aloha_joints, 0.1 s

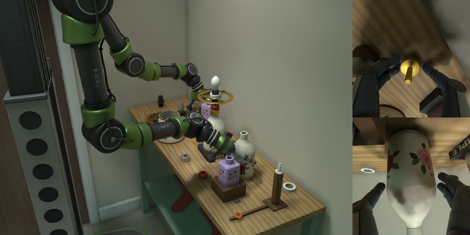R joints -23 -5 86 -61 -55 -37, 582 -111 94, 75 20 -63, -26 97 0, 107, tips 0 -63 146, 12 61 147, -12 61 147. L joints 25 21 56 35 -61 107, 574 398 19, -6 4 -100, 82 -57 -7, 46, tips 0 32 145, 12 -31 147, -12 -31 147. Torso joints 698. Base. Camera 90 -1108 792, 21 87 -44, 97 -25 -3
[0.435, 0.364, 0.973, 0.614, -1.071, 1.870, 0.37, 0.000, 0.032, 0.145, 0.012, -0.031, 0.147, -0.012, -0.031, 0.147, -0.399, -0.080, 1.498, -1.064, -0.962, -0.643, 0.85, 0.000, -0.063, 0.146, 0.012, 0.061, 0.147, -0.012, 0.061, 0.147, 0.698, 0.000, 0.000, 0.000]

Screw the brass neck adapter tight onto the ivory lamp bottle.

[0.434, 0.366, 0.967, 0.613, -1.068, 1.870, 0.35, 0.000, 0.029, 0.145, 0.012, -0.027, 0.147, -0.012, -0.027, 0.147, -0.400, -0.079, 1.497, -1.063, -0.963, -0.644, 0.83, 0.000, -0.059, 0.146, 0.012, 0.057, 0.147, -0.012, 0.058, 0.147, 0.698, 0.000, 0.000, 0.000]
